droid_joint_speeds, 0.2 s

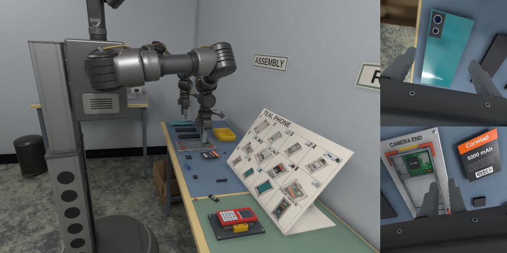R joints 99 5 -121 94 -59 6 6, 505 -64 62, 1 0 -100, -11 -99 0, 17. L joints 102 37 -127 95 -59 7 -39, 538 328 64, 0 -1 -100, -10 -99 1, 88. Torso joints 755. Base. Camera 71 -947 500, 35 87 -35, 93 -35 6

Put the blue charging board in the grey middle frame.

[0.08, 0.51, -0.04, 1.15, -0.02, -0.53, 0.25, 0.85, 0.00, 0.01, 0.00, 0.00, 0.00, 0.00, -0.01, 0.20, 0.000, 0.000, 0.000, 0.00]
